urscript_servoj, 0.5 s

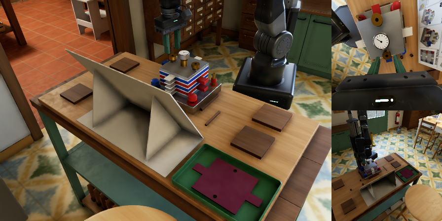R joints 38 21 80 0 79 -102, 378 -328 202, 0 0 -100, 90 -44 0, 39. Torso joints 328. Base. Camera 1228 34 645, -71 -34 -62, -39 92 -6
servoj([0.6574, 0.3712, 1.4012, -0.0011, 1.3718, -1.7729])
rq_move(165)
set_torso([0.328])
set_base([0.000, 0.000, 0.0000])

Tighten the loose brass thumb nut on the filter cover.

servoj([0.6556, 0.3977, 1.4597, -0.0023, 1.2849, -2.7120])
rq_move(255)
set_base([0.000, 0.000, -0.0001])
